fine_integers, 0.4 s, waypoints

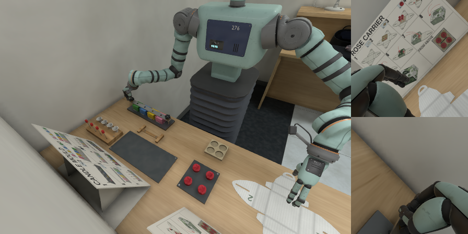R 299 -485 872, 0 0 -100, -4 -100 0, 0, tips 24 45 96, 16 44 102, 3 54 104. L 451 399 982, 0 0 -100, -100 0 0, 81, tips 13 10 103, 18 -89 104, 3 -89 105. Base. Camera 813 236 1467, -60 -43 -67, -56 83 -3
29932,-48529,87200,-31367,643,-71,0,2433,4493,9568,1616,4412,10239,254,5448,10434,45092,39905,98195,22206,-22202,-46,8060,1269,1028,10333,1783,-8898,10428,340,-8947,10526,0,0,0

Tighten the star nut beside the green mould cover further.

29789,-48290,87284,-31003,5190,64,0,1509,3717,10001,1638,4384,10218,345,4759,10303,44972,39938,98221,22208,-22205,-36,8060,1267,1024,10334,1784,-8896,10429,340,-8945,10527,1,-21,-3
